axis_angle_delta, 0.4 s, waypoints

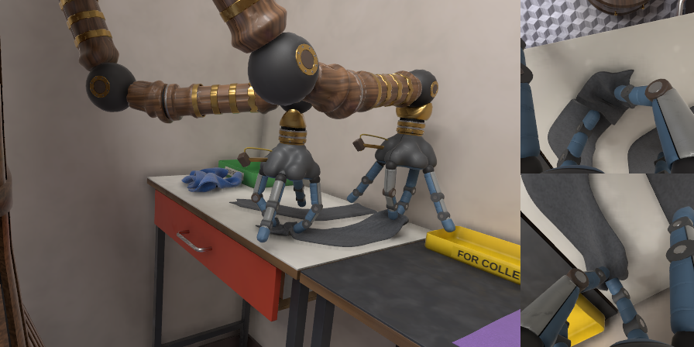R 736 -290 854, -5 -1 -100, 99 11 -5, 0, tips 0 -9 180, 124 0 174, 0 10 180, -124 0 174. L 498 -176 818, 0 0 -100, -56 83 0, 40, tips 0 28 178, 143 0 161, 0 -31 178, -145 0 159. Base. Camera -59 -829 1096, 58 79 -19, 81 -58 8

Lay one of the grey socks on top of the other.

right position: 0.0 0.0 0.0; thumb: 0.0 2.7 -1.8; index: 0.5 0.0 -0.4; middle: 0.0 -3.6 -2.7; ring: -0.5 0.0 -0.4
left position: -0.1 0.1 -0.4; gripper: 2.9; thumb: 0.0 -0.6 0.1; index: 0.3 0.0 -0.3; middle: 0.0 0.6 0.1; ring: -0.2 0.0 -0.1
base: 0.0 0.0 0.0
